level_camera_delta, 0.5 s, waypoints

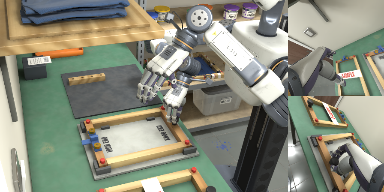R 169 845 1108, 0 100 0, -55 0 -83, 27, tips 15 25 124, 24 67 125, 6 67 126, -10 43 56, -22 42 51. L 63 513 798, 0 100 0, 83 0 56, 96, tips 15 12 123, 21 -106 124, 4 -106 125, -13 -107 122, -28 -104 102. Base. Camera 924, 3 56 83, 100 -5 0

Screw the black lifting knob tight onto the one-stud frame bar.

R500501501500407499511t500496500i500506500m500506499r500499505l501498507 L500500500 B500500500
